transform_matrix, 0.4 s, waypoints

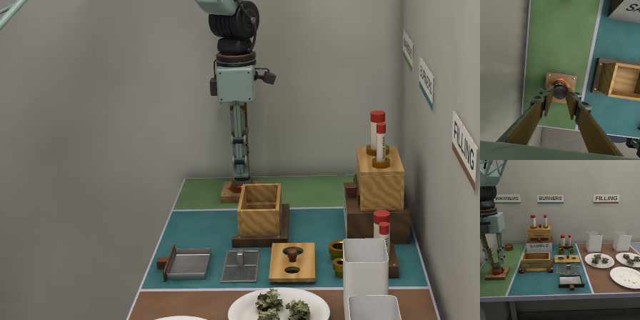R 769 -467 79, 0 1 -100, -100 0 0, 35. Camera -986 -636 706, 94 9 -33, 8 -100 -5
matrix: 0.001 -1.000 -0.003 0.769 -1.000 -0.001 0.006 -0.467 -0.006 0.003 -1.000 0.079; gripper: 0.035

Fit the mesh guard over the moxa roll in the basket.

matrix: 0.001 -1.000 0.000 0.769 -1.000 -0.001 0.003 -0.467 -0.003 0.000 -1.000 0.072; gripper: 0.032
